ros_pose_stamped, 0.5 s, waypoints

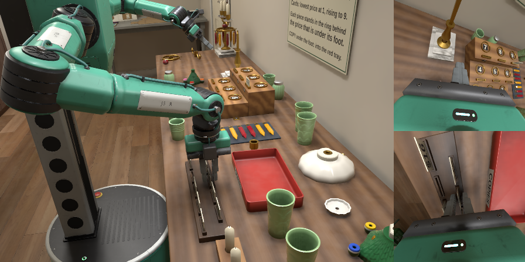R 404 -502 801, 1 0 -100, 100 -1 1, 18. L 562 355 945, 66 -26 -70, -8 -96 27, 0. Base. Camera 304 -1229 1313, 9 89 -46, 99 -14 -6
right_pose: {position: {x: 0.4044, y: -0.5019, z: 0.8010}, orientation: {x: 0.709, y: 0.705, z: 0.004, w: 0.002}}
right_gripper: {position: 0.0176}
left_pose: {position: {x: 0.5620, y: 0.3548, z: 0.9451}, orientation: {x: 0.923, y: 0.011, z: 0.357, w: 0.143}}
left_gripper: {position: 0.0000}
base: {forward: 0.0000, left: 0.0000, turn_left: 0.000}

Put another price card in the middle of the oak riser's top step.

right_pose: {position: {x: 0.4051, y: -0.5021, z: 0.8011}, orientation: {x: 0.713, y: 0.702, z: 0.004, w: 0.003}}
right_gripper: {position: 0.0000}
left_pose: {position: {x: 0.5619, y: 0.3550, z: 0.9451}, orientation: {x: 0.923, y: 0.011, z: 0.357, w: 0.143}}
left_gripper: {position: 0.0004}
base: {forward: 0.0001, left: 0.0000, turn_left: 0.000}
